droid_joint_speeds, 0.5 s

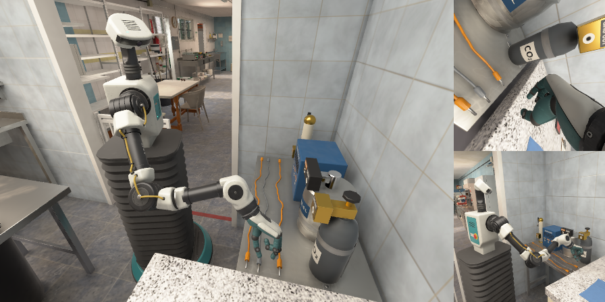R joints 14 40 90 12 -70 0, 483 -563 134, -9 -45 -89, 99 -14 -3, 14, tips 15 26 124, 15 66 125, 6 44 75, -10 40 66, -21 39 60. Torso joints 392. Base. Camera 346 -941 711, 4 87 -49, 100 -6 -1

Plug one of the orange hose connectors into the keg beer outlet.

[0.20, -0.32, -0.33, -0.60, 0.13, 0.03, 0.85, 0.000, 0.000, 0.000, 0.000, 0.000, 0.000, 0.000, 0.000, 0.000, 0.000, 0.000, 0.000, 0.000, 0.000, 0.000, 0.000, 0.000, 0.000, 0.000]
